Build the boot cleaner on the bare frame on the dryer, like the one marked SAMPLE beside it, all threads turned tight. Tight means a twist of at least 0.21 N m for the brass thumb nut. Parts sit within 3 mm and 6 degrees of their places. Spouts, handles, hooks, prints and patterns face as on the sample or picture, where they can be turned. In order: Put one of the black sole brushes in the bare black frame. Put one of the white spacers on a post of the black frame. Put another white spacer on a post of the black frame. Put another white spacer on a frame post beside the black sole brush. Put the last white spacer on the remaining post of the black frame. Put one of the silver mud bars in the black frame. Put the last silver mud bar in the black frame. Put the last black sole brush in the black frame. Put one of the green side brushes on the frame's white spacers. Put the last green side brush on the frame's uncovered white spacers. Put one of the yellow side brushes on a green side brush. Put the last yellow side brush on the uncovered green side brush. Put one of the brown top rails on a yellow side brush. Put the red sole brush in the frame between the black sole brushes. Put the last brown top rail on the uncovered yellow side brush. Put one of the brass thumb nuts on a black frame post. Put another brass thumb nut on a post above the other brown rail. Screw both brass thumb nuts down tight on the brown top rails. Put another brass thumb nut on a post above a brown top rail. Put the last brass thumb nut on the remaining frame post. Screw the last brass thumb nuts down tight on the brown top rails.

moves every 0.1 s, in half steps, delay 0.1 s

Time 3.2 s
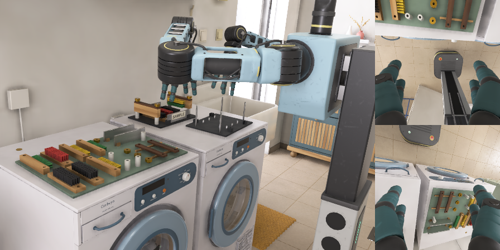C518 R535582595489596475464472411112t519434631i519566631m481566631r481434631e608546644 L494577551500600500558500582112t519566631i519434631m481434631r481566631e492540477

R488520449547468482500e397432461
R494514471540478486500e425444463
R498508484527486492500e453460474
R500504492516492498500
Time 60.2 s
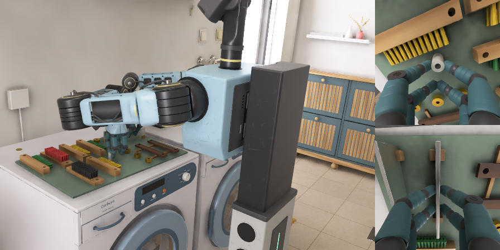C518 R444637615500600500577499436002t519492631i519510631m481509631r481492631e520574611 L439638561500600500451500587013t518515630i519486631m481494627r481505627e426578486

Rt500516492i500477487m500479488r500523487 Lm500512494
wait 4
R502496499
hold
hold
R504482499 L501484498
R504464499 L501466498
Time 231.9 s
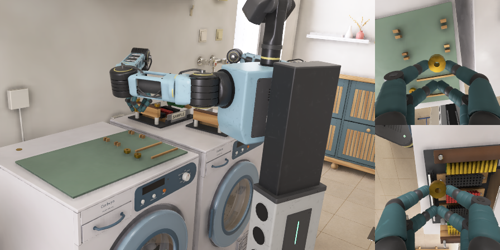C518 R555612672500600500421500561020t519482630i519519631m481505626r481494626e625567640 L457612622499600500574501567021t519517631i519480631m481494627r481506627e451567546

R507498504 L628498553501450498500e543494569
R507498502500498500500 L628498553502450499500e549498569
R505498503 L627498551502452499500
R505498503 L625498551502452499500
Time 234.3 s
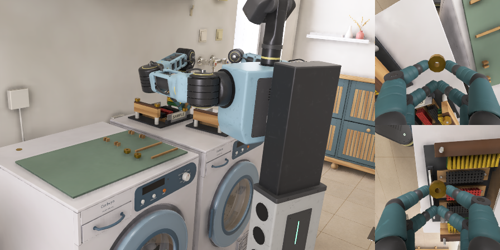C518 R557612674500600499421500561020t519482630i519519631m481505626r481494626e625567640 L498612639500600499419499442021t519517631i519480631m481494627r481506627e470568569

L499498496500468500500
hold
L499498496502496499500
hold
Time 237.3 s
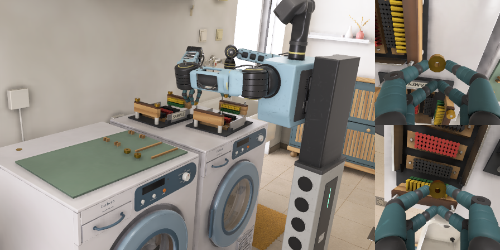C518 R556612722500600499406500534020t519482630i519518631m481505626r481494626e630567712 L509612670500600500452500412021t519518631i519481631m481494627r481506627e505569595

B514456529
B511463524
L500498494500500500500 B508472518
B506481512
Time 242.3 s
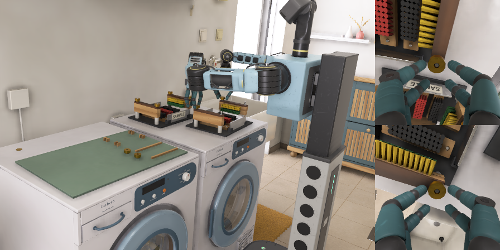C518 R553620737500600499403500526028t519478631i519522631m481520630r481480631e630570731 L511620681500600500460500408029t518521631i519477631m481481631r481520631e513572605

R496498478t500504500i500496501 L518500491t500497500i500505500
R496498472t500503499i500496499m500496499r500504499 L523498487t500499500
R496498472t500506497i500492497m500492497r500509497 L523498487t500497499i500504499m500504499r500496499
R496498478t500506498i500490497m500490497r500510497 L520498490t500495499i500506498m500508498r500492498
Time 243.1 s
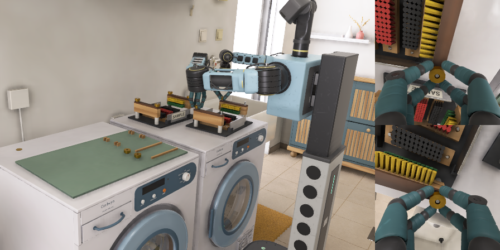C518 R552620732500600500403500525007t519488630i519511629m481510629r481491629e629570731 L516620679500600500461500408012t518514631i519486630m481489630r481511630e512573603

Rt500502501i500505502 Lt500496500i500503501m500503501r500497501
Rt500504500i500504501r500496501 Lt500495500i500505500m500505500r500495500
Rt500504500 Lt500495500i500505500m500505500r500495500
Rt500504500 L501500498t500495500i500505500m500505500r500495500
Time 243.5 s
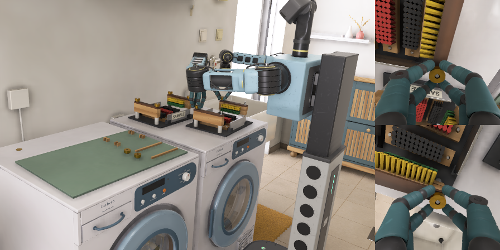C518 R552620732500600500403501525009t519491631i519516631m481516631r481484631e629570731 L516620679500600500461500408002t518508631i519490631m481492631r481507631e512573603

Rt500504500 Lt500495500i500505500
Rt500504500 Li500505500
Rt500502499i500495499m500495499r500505499 Lt500496498i500506498m500508497r500493497
Rt500505498i500489497m500490497r500510497 L501500498500502500500t500493496i500511495m500513494r500487494
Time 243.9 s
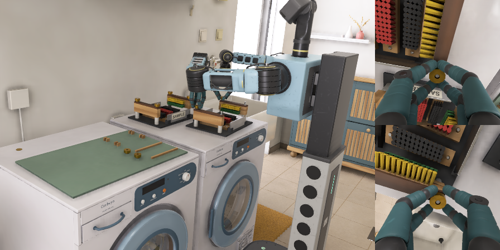C518 R552620732500600500403500525006t519494631i519515631m481515631r481485631e629570731 L516620679500600500461500408000t519506632i519492632m481493632r481507632e512573603

R500498500500532500500t500507496i500485495m500486495r500514495 L501500498500532500500t500492496i500513494m500514493r500486493
R499498498500576500500i500489496m500490496 L501500498500576500500i500511495m500512494r500488495
R501496498500616500500t500504498i500495498m500495498r500506498 L501498498500616500500t500495498i500508496m500509496r500491496
R501496498500636500500i500495498m500495499r500505498 L501498496500636500500i500509496m500509496
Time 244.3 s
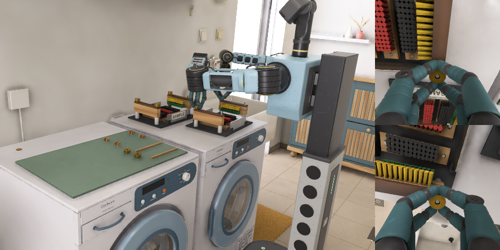C518 R552620732500600499416501554000t519496629i519508629m481507628r481493629e629571731 L516620679500600500434500425000t519503630i519495631m481497630r481504631e512572603

R501496498502644499500t500505498i500494497m500495498r500505498 L501498496500644500500t499495498i500510495m500510495r500489495
R501496498502646499500t499505498i500493497m500493497r500506497 L501498496500646500500t499494497i500511494m500511494r500488494
R501496498502648499500r500507497 L501498496500646500500t499494497i500512494m500512494r500487494
R501496498500648500500 L501498496500646500500
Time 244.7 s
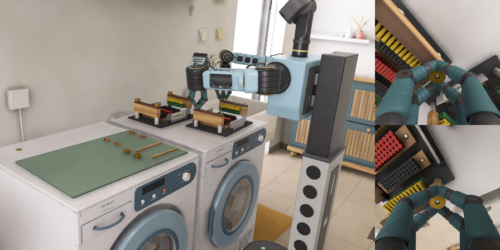C518 R552620732500600499480501598000t519498629i519505628m481507628r481494629e629571731 L516620679500600500400500495000t519503630i519495630m481497631r481503631e512571603

R501498498500646500500t500505498m500493497 L501498496500646500500
R501498498500646500500 L501498496500648500500
R501496496502646499500 L501496496500648500500
R501496496502646499500 L501496496500648500500
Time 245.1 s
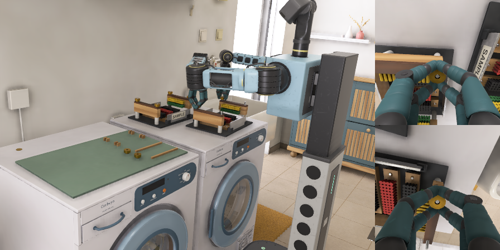C518 R552620732500600499565501576000t519498629i519505628m481507629r481494629e629572731 L516620679500600500435500576000t519503630i519495630m481497631r481503631e512570603

R501496496502646499500 L501498496500646500500
R501496496500646500500t499505498i500494497r500507497e496500499 L501498496500646500500
R501496496500648500500 L501498496500646500500
R501496496500648500500 L501496496500646500500
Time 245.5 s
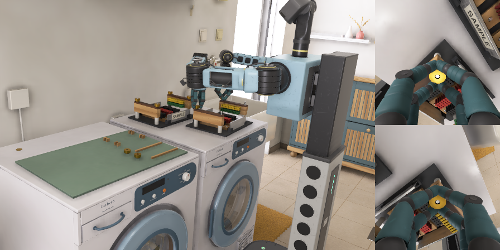C518 R552620732500600500600500504000t519498629i519505628m481507629r481494629e629573730 L516620679500600500511500599000t519503630i519495630m481497631r481504631e512569603

R501498496502648499500m500492497r500508497 L501496496502646499500
R501498496502646499500i500493497 L501496498502646499500
R501496496500646500500 L501496498502648499500
R501496496500646500500t499506497 L501496498500648500500
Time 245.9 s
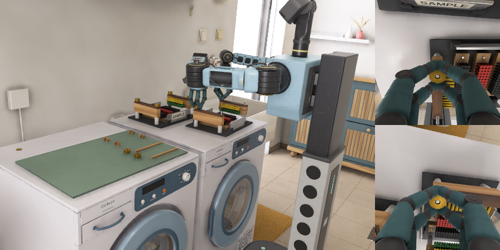C518 R552620732500600501578501438000t519498629i519505628m481507629r481494629e629574730 L516620679500600500573500568000t519503630i519495630m481497631r481503631e512569602

R501496496500646500500 L501496498500648500500
R501498496500646500500 L501496498500646500500
R501498496500648500500 L501496496502646499500
R501498496500648500500 L501496496502646499500
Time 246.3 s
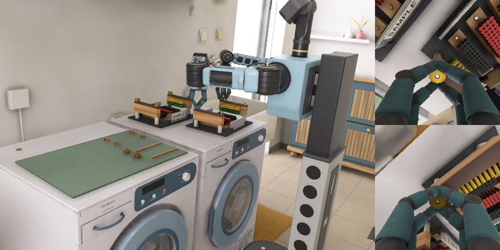C518 R552620732500600500498500400000t519498630i519506629m481507629r481494629e629575730 L516620679500600500599500483000t519503630i519495630m481497631r481503631e512568603

R501496498500648500500 L501496498502646499500
R501496498500646500500e491500498 L501496498500648500500
R501496496500646500500 L501496498500648500500
R501496496500644500500r500508496 L501496498500646500500r500488493
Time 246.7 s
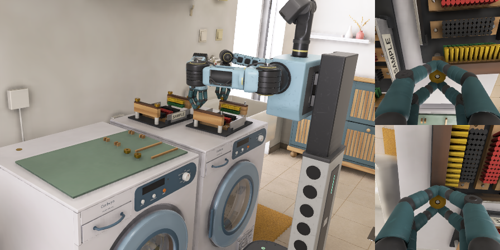C518 R552620732500600500433500425000t519498630i519506629m481507629r481494629e628575730 L516620679500600500563500423000t519503630i519495630m481497631r481503631e512567603

R501498498500614500500t500503498i500495498m500494497r500506497 L501498498500614500500t499497498i500508495m500509495r500491494
R501498498500570500500t500496500i500501500m500501500r500499500 L501498498500570500500t499504500i500500498m500499498r500500497
R501496498500500500500t500489502i500507502m500506502r500493502 L501500496500500500500t499510501i500492500m500490500r500509500
R501496498500434500500t499488502i500509503m500507502r500491502 L501498496500434500500t500511502i500491501m500488501r500511501
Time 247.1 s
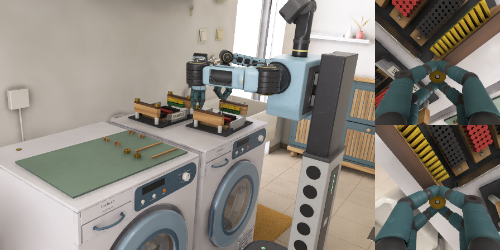C518 R552620732500600500407500464000t519494630i519507629m481508630r481493630e628576730 L516620679500600500521500402000t519507630i519493630m481495630r481506630e512567603

R501498498500388500500t499489502i500510503m500507502r500491502 L501498496502386499500t500510501i500490501m500488501r500511501
R501500498500364500500t500495500i500506501r500495501 L501500498502364499500t500505501i500493501
R499500498500356500500t500499500i500502500r500498500 L501500498500356500500t500501500i500498500m500498500r500502500
R499498498500354500500m500501500 L501500498500354500500
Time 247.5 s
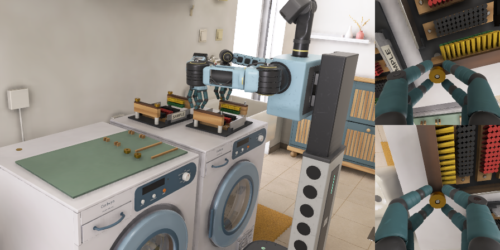C518 R552620732500600500458500409015t519485631i519515631m481515631r481485631e628575730 L516620679500600500583500445015t519516631i519484631m481484631r481516631e512568603

R501498498500354500500r500501500 L501498498500354500500t500499500i500501500r500499500
R501498498500354500500 L501498498500354500500
R501498498500354500500 L501498496500354500500
R501498498500354500500 L501500496500354500500
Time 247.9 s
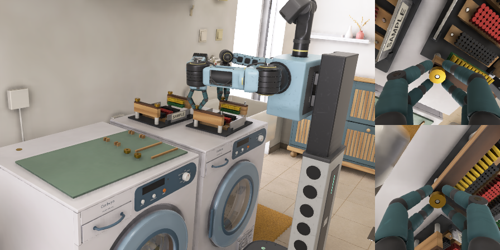C518 R552620732500600500537500407014t519485631i519515631m481515631r481486631e628574730 L516620679500600500597500522014t519515631i519485631m481485631r481515631e512568603

R501498498500354500500 L501500498501352502500
R501498498501354502500 L501500498501352502500
R501498496501352502500 L501498498501354502500
R501498498501352502500 L501498498500354500500
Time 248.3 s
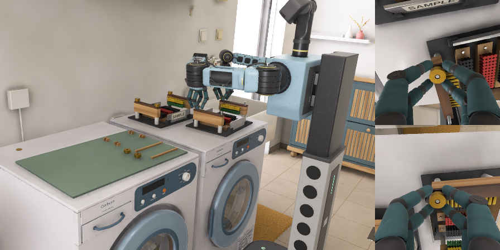C518 R552620732500600500593500463014t519485631i519515631m481515631r481486631e629574730 L516620679500600500550500586014t519515631i519485631m481485631r481515631e512569603

R501498498500354500500 L501498498500354500500
R501498498500354500500 L501498498500354500500
R501498498500354500500 L499498498500354500500
R501498498500354500500 L499498498500354500500
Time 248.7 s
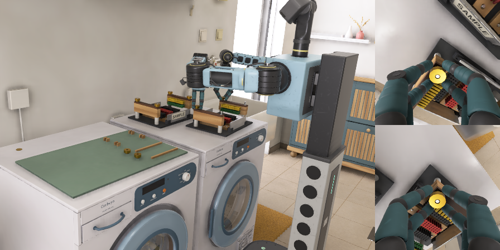C518 R552620732500600500590500543014t519485631i519515631m481515631r481486631e629573730 L516620679500600500472500596014t519515631i519485631m481485631r481515631e512569603

R501498498500354500500 L501500498500354500500
R501498498500354500500 L501500496500354500500
R501498496500354500500 L501500496501354502500
R501498498501354502500 L501500496501352502500
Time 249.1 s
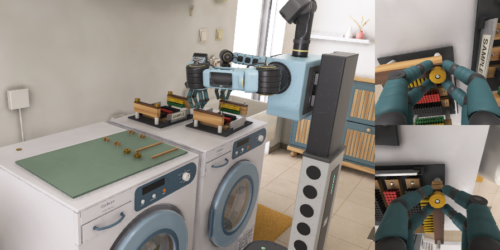C518 R552620732500600500541500591014t519485631i519515631m481515631r481486631e629572731 L516620679500600500416500554014t519515631i519485631m481485631r481515631e512570603

R501498498500354500500 L501498498500352500500
R501498498500352500500 L501498498500352500500
R499498498500352500500 L501498498500354500500
R499498498498352501500 L499498498500354500500
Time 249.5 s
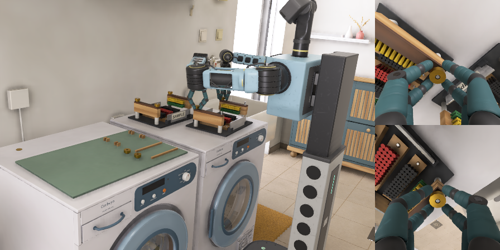C518 R552620732500600500461500592014t519485631i519515631m481515631r481486631e629572731 L516620679500600500403500476014t519515631i519485631m481485631r481515631e512571603

R499500498500354500500e494490500 L501500498500354500500
R501500498500356500500t500503500i500497500m500497500r500503500 L501500498500356500500t500497500i500502500m500502500r500498500
R501500498500386500500t500506500i500495500m500495500r500506500 L501500498500386500500t500495500i500505500m500504500r500495500
R501498498500430500500i500495500m500495500 L501498498502428499500t500495500m500504500
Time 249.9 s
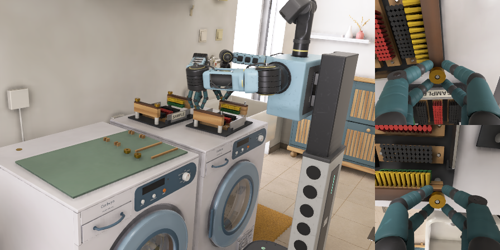C518 R552620732500600500406500533007t519489631i519512631m481512631r481489631e629570731 L516620679500600499453499412008t519511631i519488631m481487631r481512631e512572603

R501498498500468500500t500506500i500495500m500495500r500506500 Lt500495500i500505500m500504500r500495500
Rt500506500i500495500m500494500r500506500 Lt500495500i500505500m500504500r500495500
Ri500495500m500494500 Lt500495500i500505500m500504500r500495500
Rt500502499i500497499m500497499r500504499 Li500505500m500505500r500494500
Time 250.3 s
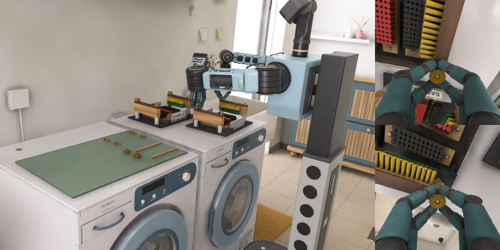C518 R552620732500600500403500525000t519494632i519508632m481508632r481493632e629570731 L516620679500600500461500408000t519507632i519492631m481491631r481508632e512572603

Rt500504497i500493496m500493496r500508495 Lt500498499i500502499m500502499r500497499
Rt500508496i500488494m500489494r500513493 Lt500495497i500506496m500506497r500493496
R501498496500514500500t500508496i500488494m500488494r500514493 L501500498500514500500t500492496i500511494m500510495r500489494
R501498496500554500500t500508496i500487494m500488494 L501500498500554500500t500491496i500513494m500512495r500488494
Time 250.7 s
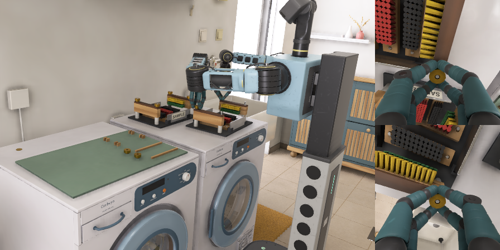C518 R552620732500600500404500528000t519495631i519507631m481506630r481494631e629570731 L516620679500600500458500409000t519505631i519493630m481493630r481506630e512572603

R501498496500596500500 L501498498500598500500m500511494
R501498498500628500500 L501498498500628500500
R501496498500642500500 L501496496500642500500t499493497m500508496r500490495
R501496498500646500500 L501496496500644500500t499494497
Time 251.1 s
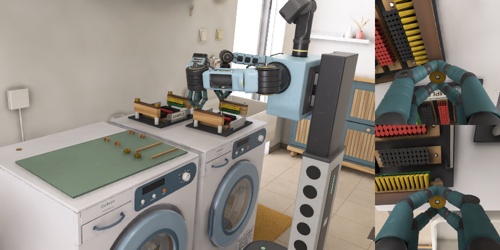C518 R552620732500600499443501582000t520497629i519504629m481504630r481497630e629571731 L516620679500600500410500456000t519502630i519496630m481496629r481504630e512571603

R501496496500646500500 L501496496501646502500
R501496496502646499500 L501496498501646502500i500511495m500508496
R501496496502646499500 L501496496500646500500
R501496496502646499500 L501496496500646500500
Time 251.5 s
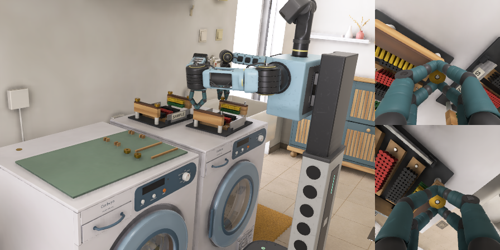C518 R552620732500600499510501599000t520497629i519503629m481504630r481497630e629572731 L516620679500600500403500525000t519502630i519496630m481496629r481504630e512570603

R501496498500646500500 L501496496500648500500
R501496498500648500500 L501496496500648500500
R501496498500648500500 L501496496500648500500
R501496496502648499500 L501496496500646500500
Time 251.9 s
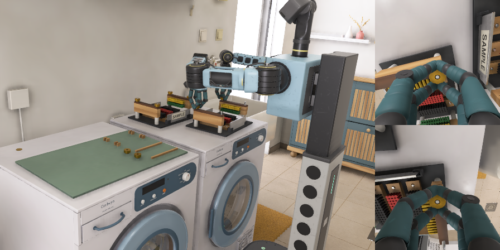C518 R552620732500600499585501552000t520497629i519503629m481504630r481497630e629573731 L516620679500600500462500592000t519502630i519496630m481496629r481504630e512569603

R501496496502646499500e496498499 L501496496502646499500
R501496496502646499500 L501496496502646499500
R501496498500646500500 L501496496500646500500
R501496498500646500500 L501496496500646500500
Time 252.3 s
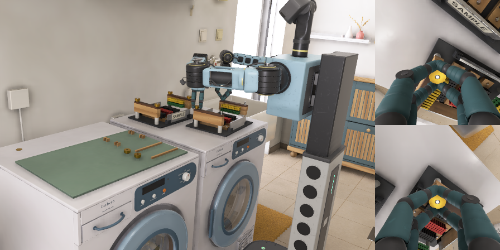C518 R552620732500600500599500484000t520497629i519503629m481504630r481497630e629573731 L516621679500600500531500595000t519502630i519496630m481496629r481504630e511569602

R501496498500646500500 L501496498500646500500
R501496498500648500500 L501496498500648500500
R501494496500648500500 L501496498500648500500
R501494496500648500500 L501496496500648500500
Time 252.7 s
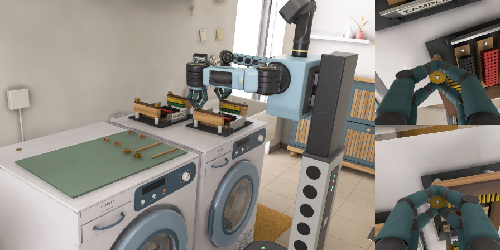C518 R552620732500600500547500412000t520497629i519503629m481504630r481497630e629574730 L516621679500600500594500533000t519502630i519496630m481496629r481504630e512568603

R501494498500646500500 L501496496500646500500
R501496498500646500500 L501496496500646500500
R501496498500646500500 L501496496500646500500
R501494496500646500500 L501496496500646500500
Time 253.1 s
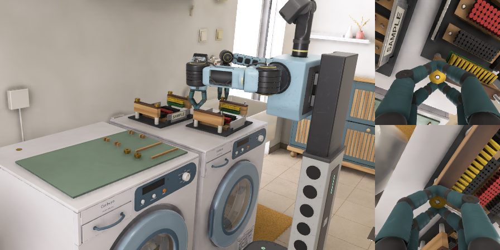C518 R552620732500600500478500402000t520497629i519503629m481504630r481497630e629575730 L516621679500600500593500464000t519502630i519496630m481496629r481504630e511568602

R501494496500646500500 L501496498499646498500
R501494496500646500500 L501496498499646498500
R501494498500634500500t499505498i500492496m500491496 L501496496500634500500i500510495
R501494498500594500500t499500499i500498498m500497498r500503497 L501496496500594500500t499500499i500504497m500502499r500496498
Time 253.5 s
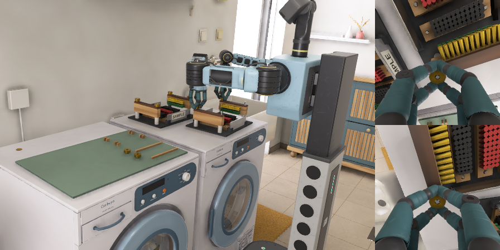C518 R552620732500600500415500448000t520497630i519503629m481504630r481497630e628577730 L516621679501600500539500408000t519502630i519496630m481496629r481504630e512567602

R501494498500538500500t499493501i500506500m500505500r500494500 L501496496500538500500t499508501i500495500m500494501r500506500
R501494496500466500500t499489502i500511502m500510501r500489501e498490501 L501496498500466500500t499512501i500490501m500490502r500510501
R501496496500408500500t499489502i500511502m500510501r500488501 L501496498500408500500t499512501i500489501m500490501r500511501
R501498498500372500500i500510502m500508501r500490501 L501498498500372500500t500508501i500490501m500491501r500509501
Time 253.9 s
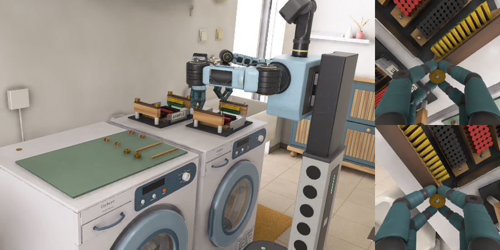C518 R552620732500600500415500448008t519487631i519511631m481512631r481489631e628576730 L516620679500600500539500408008t518513631i519489631m481488631r481512630e512567603

R501500498500358500500t500498500i500504501m500503501r500496501 L501500498500358500500t500502501i500496501m500496501r500504501
R501500498500356500500i500501500 L499500498500356500500m500499500r500501500
R501498498500354500500r500501500 L499498496501354502500t500499500i500501500m500501500r500499500
R501498498500354500500m500499500 L501498496501354502500
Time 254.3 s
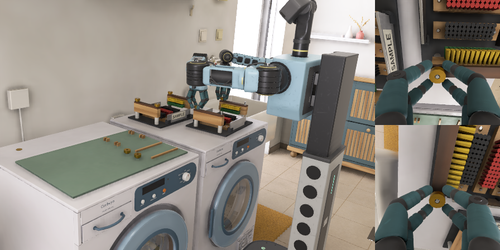C518 R552620732500600500487500401014t519485631i519515631m481515631r481485631e628575730 L516620679500600500596500472014t518515631i519484631m481485631r481515631e512567603

R501498498500354500500i500499500 L501498496500354500500
R501498498500354500500 L501500498500354500500
R501498498501354502500 L501500498500354500500
R501498498501354502500 L501500498500354500500
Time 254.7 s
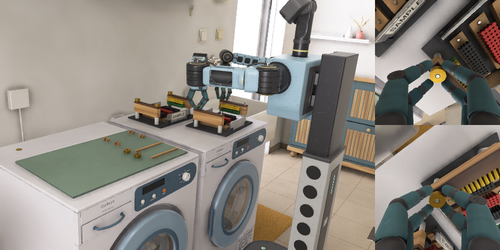C518 R552620732500600500555500417014t519485631i519515631m481515631r481485631e628574730 L516620679500600500591500542014t518515631i519485631m481485631r481515631e512568603

R501498498501354502500 L501498498501354502500
R501498498500354500500 L501498498501352502500
R501498498500354500500 L501498498501352502500
R501498498500352500500 L501498498500354500500
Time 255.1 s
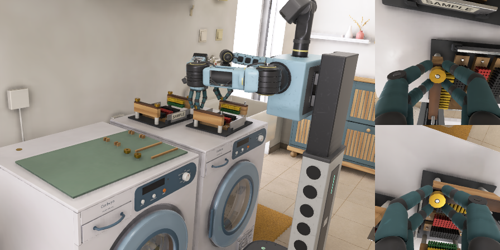C518 R552620732500600500600500493014t519485631i519514631m481515631r481485631e629573730 L516620679500600500522500598014t518515631i519485631m481485631r481515631e512568603

R501498498500352500500 L501498498500354500500
R501498498501352502500 L501498496500354500500
R501498498501354502500 L501500496500354500500
R501498498501354502500 L501500496500354500500
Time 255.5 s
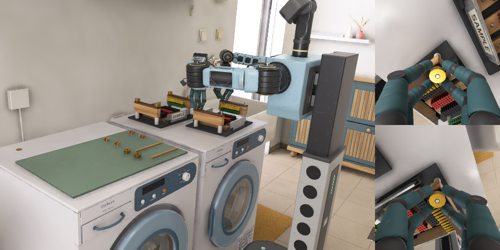C518 R552620732499600500573501568014t519485631i519514631m481515631r481485631e629572731 L516620679500600500444500583014t518515631i519485631m481485631r481515631e512569603

R501498496500354500500 L501498498500354500500e503512503
R499500496500354500500 L501498498500354500500
R499500498500354500500 L501498498500354500500
R499498498500354500500 L501500498500352500500
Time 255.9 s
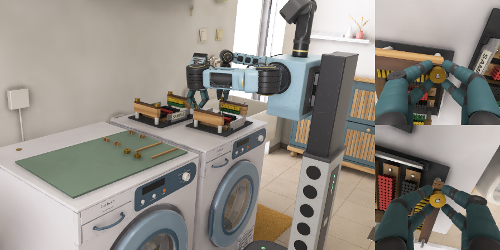C518 R552620732500600499511501599014t519485631i519514631m481515631r481485631e629572731 L516620679500600500404500527014t518515631i519485631m481485631r481515631e512571603

R501498498500354500500 L501498498500352500500
R501498498500354500500e494490500 L501500498500354500500
R501498498500354500500 L499500498500354500500
R501498498500354500500 L499500498500354500500
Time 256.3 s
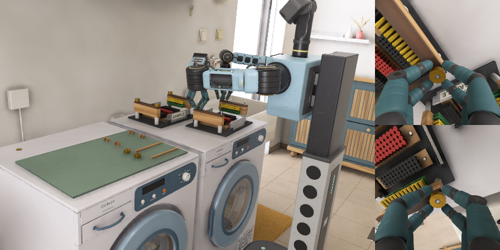C518 R552620732500600500436501577014t519485631i519514631m481515631r481485631e629571731 L516620679500600500415500448014t518515631i519485631m481485631r481515631e512572603

R501498498500366500500t500505500i500495500m500494500r500505500 L499498498500366500500t500495500i500505500m500504500r500496500
R501498498500406500500 L501498498500406500500
Rt500505500i500495500m500494500r500505500 Lt500495500i500505500m500504500r500496500
Rt500505500i500494500m500494500r500505500 Lt500495500i500505500m500505500r500496500
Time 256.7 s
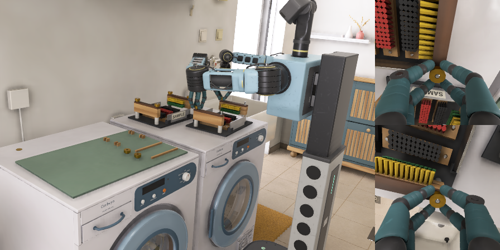C518 R552620732500600500404500527005t519490631i519510631m481510631r481489631e629570731 L516620679500600500459500409005t518510631i519489631m481489631r481511631e512573603

R501498498500494500500t500505500i500495500m500494500r500505500 Lt500495500i500505500r500496500
Rt500505500i500495500r500505500 Lt500495500i500506500m500505500r500495500
Rt500504499i500494498m500494498r500505498 Lt500500499m500499500r500495500
R501500498t500507497i500488495m500488494r500511495 Lt500497499i500503499m500503499r500498499
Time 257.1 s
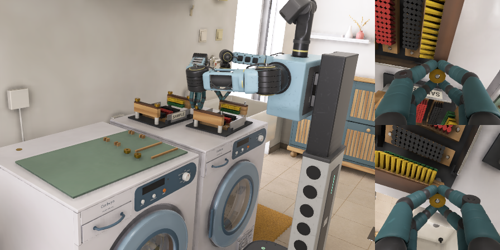C518 R552620732500600500403500524000t519494632i519507632m481507632r481493632e629570731 L516620679500600500460500408000t518508632i519493632m481491631r481508632e512573603

Rt500509496i500485493m500485493r500514494 Lt500494497i500508496m500508497r500494497
Rt500510495i500484492m500484492r500515493 Lt500490495i500512493m500513494r500490494
R501498496500514500500 L501498498500512500500t500490495i500513493r500489494
R501498496500554500500 L501498498500552500500m500512494r500489494
R501498498500598500500m500487493 L501498496500596500500t500491496
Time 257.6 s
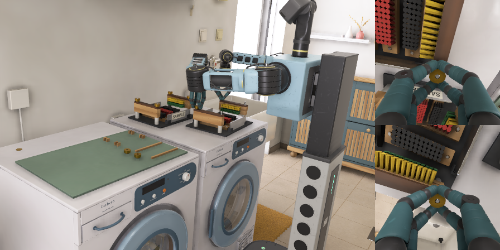C518 R552620732500600500405501532000t519498630i519504631m481503631r481496630e629570731 L516620679500600499454500411000t519505630i519495631m481495630r481505629e512573603

R501498498500628500500t499506497i500488494m500488494r500511494 L501498496500628500500r500491496
R501498496500642500500 L501496496500642500500
R501496496500646500500 L501496496500646500500
R501496496500646500500r500511494 L501496496502646499500
